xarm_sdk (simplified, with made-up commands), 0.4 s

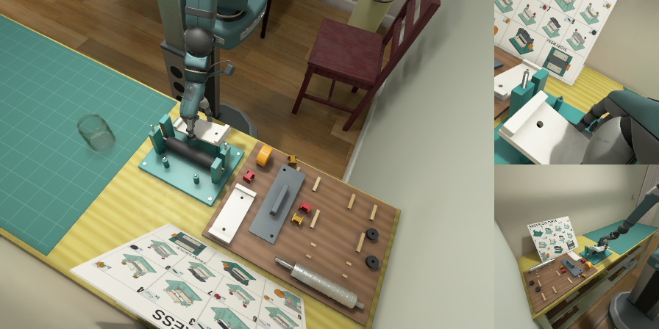R 222 -427 107, 28 -1 -96, -6 -100 -1, 41, tips 14 8 124, 14 84 125, 6 45 63. Base. Camera 504 -803 790, -14 44 -89, 88 47 9
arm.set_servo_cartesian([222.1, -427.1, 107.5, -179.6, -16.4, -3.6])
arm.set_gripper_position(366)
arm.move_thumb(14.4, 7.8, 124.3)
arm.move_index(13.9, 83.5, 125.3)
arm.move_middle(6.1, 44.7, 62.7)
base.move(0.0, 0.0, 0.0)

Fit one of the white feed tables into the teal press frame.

arm.set_servo_cartesian([223.0, -426.4, 85.6, -179.7, -16.6, -3.6])
arm.set_gripper_position(234)
arm.move_thumb(14.8, 25.8, 123.2)
arm.move_index(15.6, 66.8, 123.5)
arm.move_middle(6.1, 44.8, 62.8)
base.move(0.1, 0.0, 0.0)
